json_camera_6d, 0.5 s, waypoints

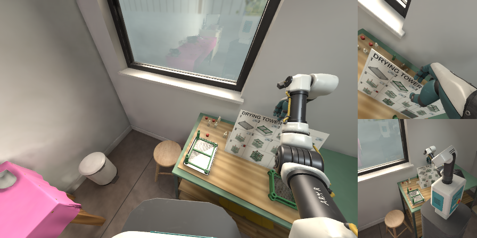R 526 -14 631, -10 84 53, 41 -45 79, 36, tips 15 21 124, 24 72 125, 6 72 126, -10 40 66, -21 39 59. Base. Head 4 46. Camera 762, 0 -70 -72
{"arm": {"position": [0.526, -0.014, 0.631], "rotation": [-0.905, -0.299, 0.302, 0.413, -0.451, 0.791], "gripper": 0.036, "thumb": [0.015, 0.021, 0.124], "index": [0.024, 0.072, 0.125], "middle": [0.006, 0.072, 0.126], "ring": [-0.010, 0.040, 0.066], "little": [-0.021, 0.039, 0.059]}, "base": [0.000, 0.000, 0.000], "head": [0.073, 0.800]}

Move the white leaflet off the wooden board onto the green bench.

{"arm": {"position": [0.572, -0.017, 0.647], "rotation": [-0.870, -0.341, 0.356, 0.478, -0.405, 0.780], "gripper": 0.037, "thumb": [0.015, 0.020, 0.124], "index": [0.024, 0.073, 0.125], "middle": [0.006, 0.072, 0.126], "ring": [-0.010, 0.040, 0.066], "little": [-0.022, 0.039, 0.059]}, "base": [0.000, 0.000, 0.000], "head": [0.073, 0.800]}
